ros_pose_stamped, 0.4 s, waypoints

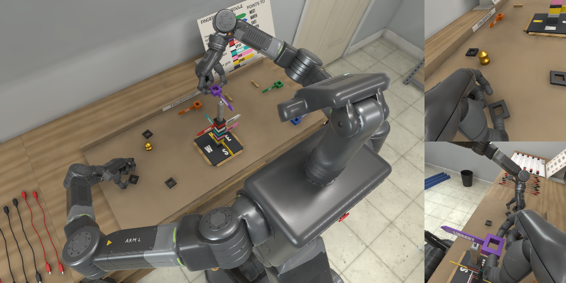R 437 -49 311, -46 0 -89, 0 100 0, 16, tips 17 25 107, 17 67 108, 6 44 63, -10 42 56, -22 42 51. L 460 322 39, -33 -30 -90, -67 74 0, 26, tips 16 -18 106, 16 -75 108, 6 -43 74, -10 -41 66, -21 -39 60. Base. Camera -76 328 1004, 43 -31 -85, -57 -82 1
right_pose: {position: {x: 0.4369, y: -0.0485, z: 0.3113}, orientation: {x: 0.000, y: -0.972, z: 0.000, w: 0.236}}
right_gripper: {position: 0.0160}
right_thumb: {thumb_x: 0.0172, thumb_y: 0.0249, thumb_z: 0.1069}
right_index: {index_x: 0.0171, index_y: 0.0672, index_z: 0.1083}
right_middle: {middle_x: 0.0063, middle_y: 0.0445, middle_z: 0.0630}
right_ring: {ring_x: -0.0098, ring_y: 0.0421, ring_z: 0.0562}
right_little: {little_x: -0.0221, little_y: 0.0424, little_z: 0.0512}
left_pose: {position: {x: 0.4599, y: 0.3219, z: 0.0386}, orientation: {x: 0.349, y: -0.910, z: 0.082, w: 0.211}}
left_gripper: {position: 0.0263}
left_thumb: {thumb_x: 0.0160, thumb_y: -0.0181, thumb_z: 0.1062}
left_index: {index_x: 0.0161, index_y: -0.0754, index_z: 0.1081}
left_middle: {middle_x: 0.0063, middle_y: -0.0433, middle_z: 0.0739}
left_ring: {ring_x: -0.0096, ring_y: -0.0406, ring_z: 0.0664}
left_little: {little_x: -0.0210, little_y: -0.0387, little_z: 0.0597}
base: {forward: 0.0000, left: 0.0000, turn_left: 0.000}

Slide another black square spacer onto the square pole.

right_pose: {position: {x: 0.4037, y: -0.0466, z: 0.3073}, orientation: {x: 0.004, y: -0.968, z: 0.003, w: 0.252}}
right_gripper: {position: 0.0004}
right_thumb: {thumb_x: 0.0179, thumb_y: 0.0355, thumb_z: 0.1021}
right_index: {index_x: 0.0192, index_y: 0.0544, index_z: 0.1026}
right_middle: {middle_x: 0.0063, middle_y: 0.0446, middle_z: 0.0630}
right_ring: {ring_x: -0.0099, ring_y: 0.0415, ring_z: 0.0563}
right_little: {little_x: -0.0218, little_y: 0.0424, little_z: 0.0512}
left_pose: {position: {x: 0.4596, y: 0.3221, z: 0.0148}, orientation: {x: 0.349, y: -0.910, z: 0.081, w: 0.211}}
left_gripper: {position: 0.0264}
left_thumb: {thumb_x: 0.0161, thumb_y: -0.0176, thumb_z: 0.1062}
left_index: {index_x: 0.0161, index_y: -0.0755, index_z: 0.1080}
left_middle: {middle_x: 0.0063, middle_y: -0.0433, middle_z: 0.0740}
left_ring: {ring_x: -0.0096, ring_y: -0.0407, ring_z: 0.0664}
left_little: {little_x: -0.0208, little_y: -0.0386, little_z: 0.0597}
